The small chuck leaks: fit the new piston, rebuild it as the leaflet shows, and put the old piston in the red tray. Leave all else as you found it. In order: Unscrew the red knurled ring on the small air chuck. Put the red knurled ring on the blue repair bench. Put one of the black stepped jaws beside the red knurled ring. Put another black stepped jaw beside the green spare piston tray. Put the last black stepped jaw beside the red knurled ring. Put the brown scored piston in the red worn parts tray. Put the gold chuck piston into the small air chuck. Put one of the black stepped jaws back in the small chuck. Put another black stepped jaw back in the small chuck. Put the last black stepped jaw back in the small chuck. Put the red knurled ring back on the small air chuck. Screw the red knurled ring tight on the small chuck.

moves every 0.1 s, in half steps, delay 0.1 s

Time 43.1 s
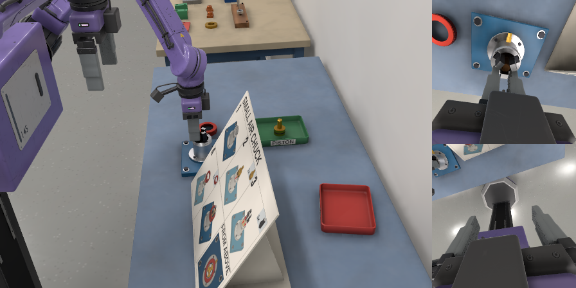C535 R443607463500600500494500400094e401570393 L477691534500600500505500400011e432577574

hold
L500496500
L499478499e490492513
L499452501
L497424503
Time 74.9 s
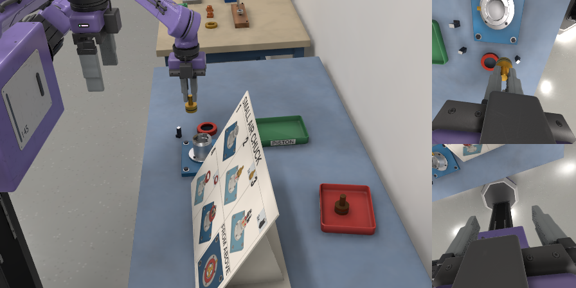C535 R443607462500600500493500400094e400570393 L475675554500600501400500504013e417603615

L533508395e574474424
L528518415
L518530445
L508536472
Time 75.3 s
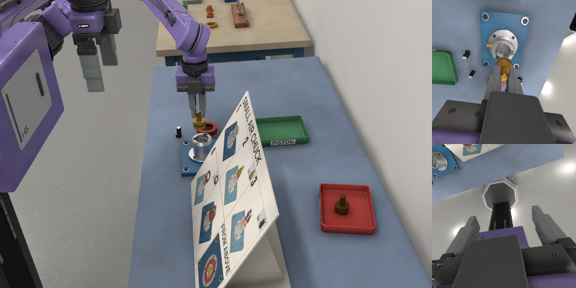C535 R443607462500600500493500400094e400570393 L481677536500600501400500504013e431598601

L503528491
hold
hold
hold
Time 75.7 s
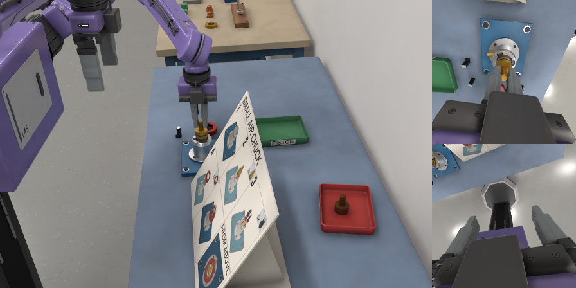C535 R443607463500600500493500400094e400570393 L482682534500600500400500504013e435599598

hold
L499506499
L499516499
L499524499
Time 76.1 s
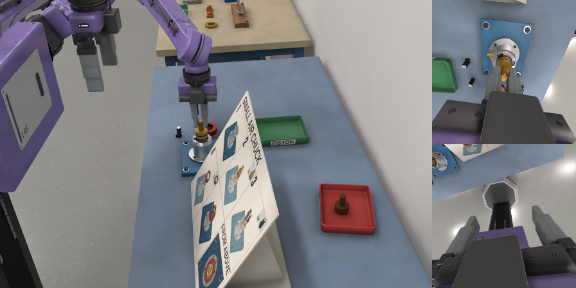C535 R443607462500600500493500400094e400570393 L482682534500600500400500504013e435599598

L500526500
L500526500
L500528500
L500528500e507518501
